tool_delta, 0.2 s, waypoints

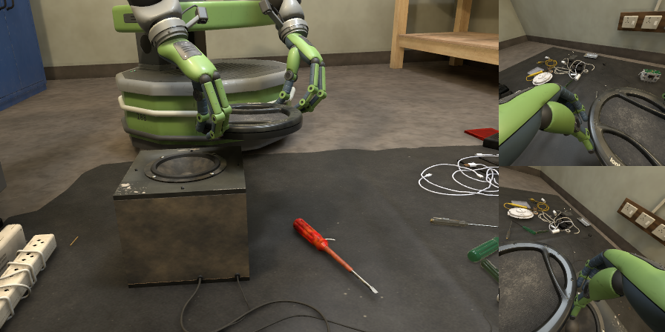R -82 191 694, 5 99 13, 58 7 -81, 36, tips 15 15 146, 23 66 144, 6 66 144. L 75 190 845, -35 90 -26, -77 -12 62, 36, tips 15 -15 146, 23 -67 144, 6 -66 143. Camera 453, -1 36 93, 100 4 0

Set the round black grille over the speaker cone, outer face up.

R434496506500501499499t503500500i499499500m500499500 L555524542501500499501t502501500i501501500m500500500
